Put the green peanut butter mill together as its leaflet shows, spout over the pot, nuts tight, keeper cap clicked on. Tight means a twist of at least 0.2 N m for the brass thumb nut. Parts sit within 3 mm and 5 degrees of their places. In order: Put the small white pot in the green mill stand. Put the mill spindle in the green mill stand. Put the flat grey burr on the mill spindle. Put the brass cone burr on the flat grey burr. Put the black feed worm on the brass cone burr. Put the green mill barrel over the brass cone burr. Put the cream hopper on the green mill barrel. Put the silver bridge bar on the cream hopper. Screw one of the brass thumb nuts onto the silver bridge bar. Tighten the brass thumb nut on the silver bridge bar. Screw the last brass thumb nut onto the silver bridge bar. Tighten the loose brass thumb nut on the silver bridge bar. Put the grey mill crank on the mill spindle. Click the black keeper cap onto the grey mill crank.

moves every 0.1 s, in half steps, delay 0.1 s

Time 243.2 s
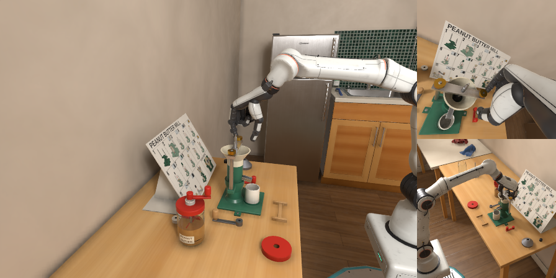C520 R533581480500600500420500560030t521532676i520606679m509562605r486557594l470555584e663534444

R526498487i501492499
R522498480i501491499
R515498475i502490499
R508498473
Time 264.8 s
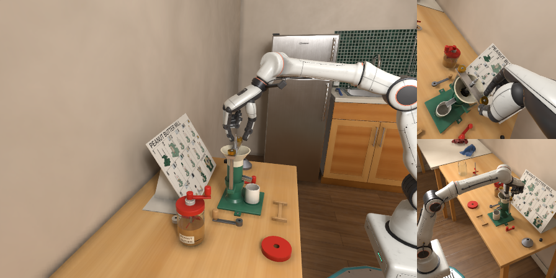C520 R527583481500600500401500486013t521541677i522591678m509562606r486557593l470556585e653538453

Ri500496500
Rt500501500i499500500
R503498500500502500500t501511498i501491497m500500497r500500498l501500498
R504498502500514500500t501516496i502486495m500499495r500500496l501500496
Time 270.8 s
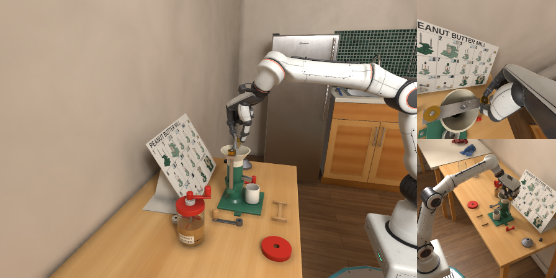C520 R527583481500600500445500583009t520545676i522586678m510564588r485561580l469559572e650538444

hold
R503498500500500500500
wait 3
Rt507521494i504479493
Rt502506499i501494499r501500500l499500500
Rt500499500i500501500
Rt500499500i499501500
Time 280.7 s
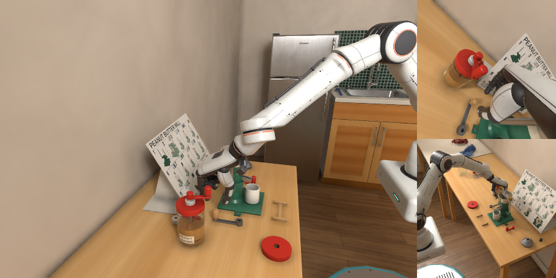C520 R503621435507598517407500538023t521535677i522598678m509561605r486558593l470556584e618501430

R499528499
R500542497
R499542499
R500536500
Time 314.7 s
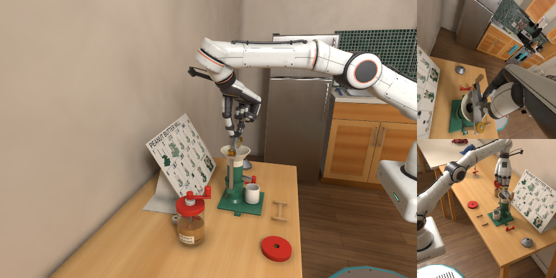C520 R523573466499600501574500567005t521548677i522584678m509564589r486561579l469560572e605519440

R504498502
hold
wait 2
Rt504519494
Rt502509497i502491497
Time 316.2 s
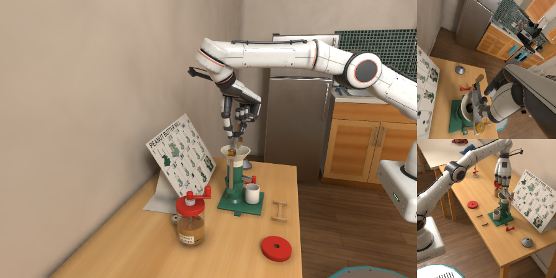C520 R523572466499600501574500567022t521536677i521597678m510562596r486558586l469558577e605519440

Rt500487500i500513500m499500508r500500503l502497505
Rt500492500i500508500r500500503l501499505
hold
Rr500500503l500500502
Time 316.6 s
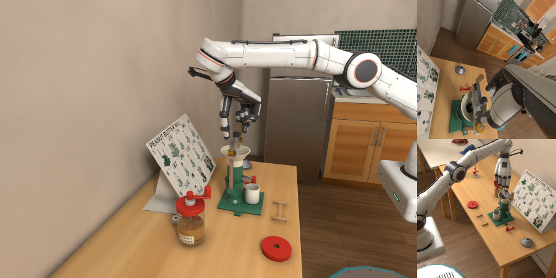C520 R523572466499600501574500567045t521521677i521612678m509562604r486557591l470555583e605519440

Rm500500501r500500503
Rl500500501
R504492502
R504480502
R508462500499498501500
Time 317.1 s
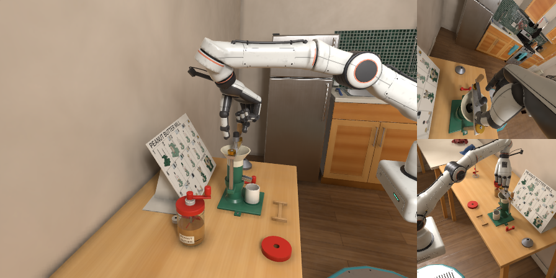C520 R523572466499600501574500567046t521520676i521613678m509562605r486557594l470555585e605519440

R517446498501494504500
R527446500505492506500
R531466496507490507500
R531484496507490507500
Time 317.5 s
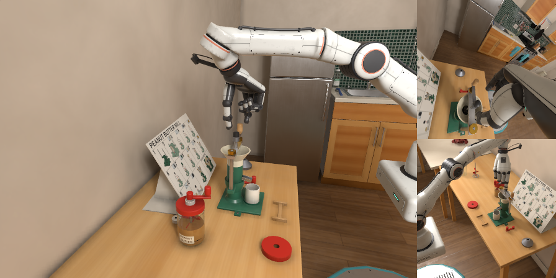C520 R525562466496600502572501570046t521520676i521613678m509562606r486557594l470555585e610510439

R531488496505490509500
R536486494507490510500
R544482492509486513500
R554482491512482516500
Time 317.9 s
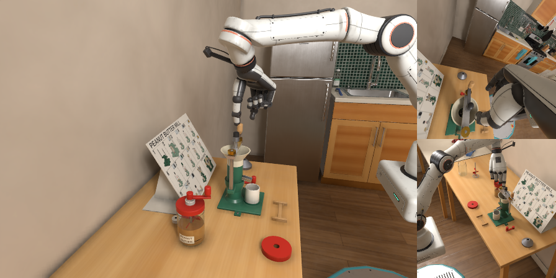C520 R531559465489599506566502575046t521520676i521613678m509562606r486557594l470555585e624495437

R563480491513478518500
R567478490513476518500
R565478491513478518500
R563482491512480516500
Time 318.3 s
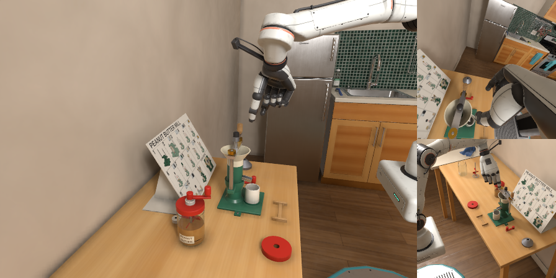C520 R542555462474596513552503585046t521520676i521613678m509562606r486557594l470555585e648480436

R548486493511484512500
R535490497508490509500
R520496498504494504500
hold
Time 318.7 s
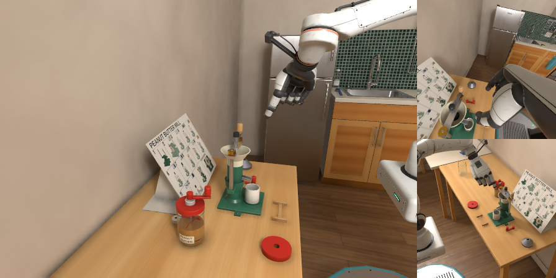C520 R552552461462591516540501591046t521520676i521613678m509562606r486557594l470555585e667474437

R501498501
hold
hold
hold
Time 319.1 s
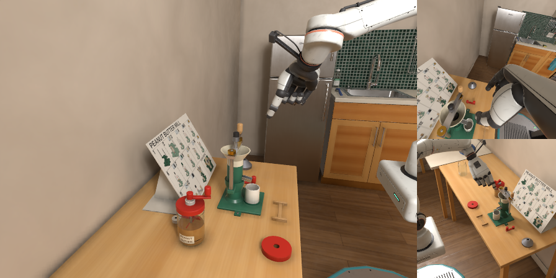C520 R553552460461591517539500592046t521520676i521613678m509562606r486557594l470555585e668473437

hold
hold
hold
hold
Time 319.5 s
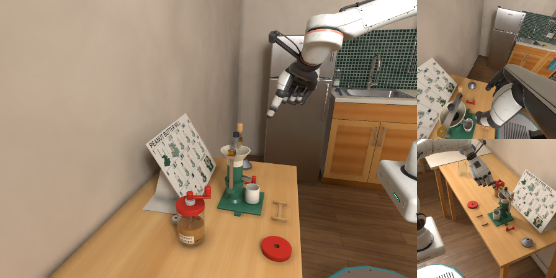C520 R553552461461591517539500592046t521520676i521613678m509562606r486557594l470555585e668473437

hold
hold
hold
hold
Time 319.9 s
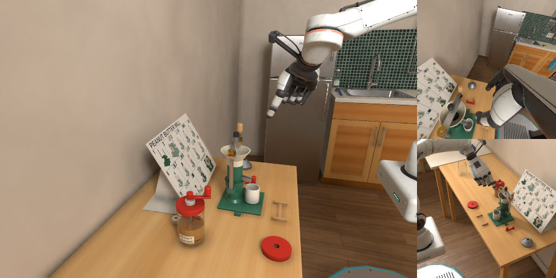C520 R553552461461591517539500592046t521520676i521613678m509562606r486557594l470555585e668473437

done
